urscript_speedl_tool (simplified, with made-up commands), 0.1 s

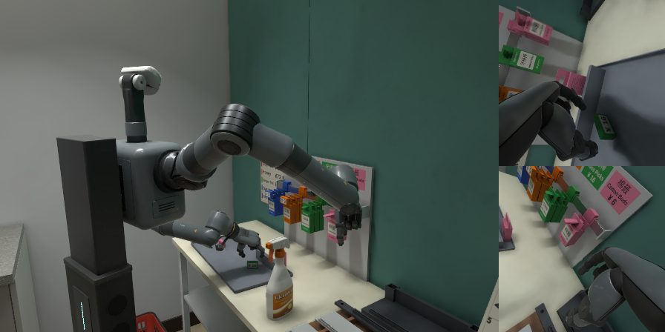R 282 405 980, 0 100 0, 52 1 86, 43, tips 16 6 124, 27 86 125, 6 44 74, -13 40 67. L 1 601 1284, 12 86 49, -99 11 6, 37, tips 17 -10 123, 27 -83 125, 6 -44 75, -13 -40 67. Base. Camera 667, 0 18 98, 100 2 0

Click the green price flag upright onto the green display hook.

right: speedl(in_tool([0.000, 0.000, 0.000, 0.00, 0.00, 0.00]), a=5)
right: rq_move(141)
right: set_thumb([0.000, 0.000, 0.000])
right: set_index([0.000, 0.000, 0.000])
right: set_middle([0.000, 0.000, 0.000])
right: set_ring([0.000, 0.000, 0.000])
left: speedl(in_tool([0.022, 0.004, 0.041, -0.11, -0.08, -0.14]), a=5)
left: rq_move(156)
left: set_thumb([0.000, 0.000, 0.000])
left: set_index([0.000, 0.000, 0.000])
left: set_middle([0.000, 0.000, 0.000])
left: set_ring([0.000, 0.000, 0.000])
set_base([0.000, 0.000, 0.00])
